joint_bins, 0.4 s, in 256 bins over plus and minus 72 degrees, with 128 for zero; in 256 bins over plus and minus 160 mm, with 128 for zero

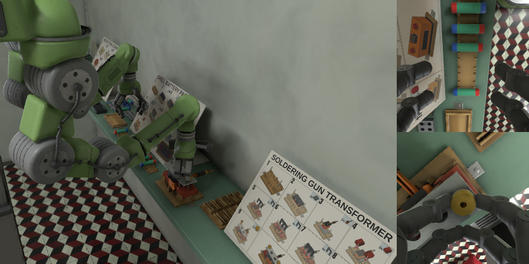R joints -17 -23 73 56 129 136 -88, 454 -83 103, 0 0 -100, -59 -81 0, 18, tips 19 -16 146, 18 18 146, -18 5 142, -18 -5 142. L joints 25 -14 63 69 105 165 79, 442 369 154, 0 0 -100, -100 1 0, 66, tips 18 41 146, 18 -41 146, -18 -41 146, -18 41 147. Torso joints 750. Base. Camera -44 -915 787, 49 74 -47, 85 -52 6

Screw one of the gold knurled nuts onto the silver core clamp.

127 140 114 134 122 135 215 7 128 127 129 128 130 130 128 129 129 128 126 130 128 127 130 126 128 128 128 134 128 128 128 128 128 128 128 128 128 128 128 128 126 128 128 128
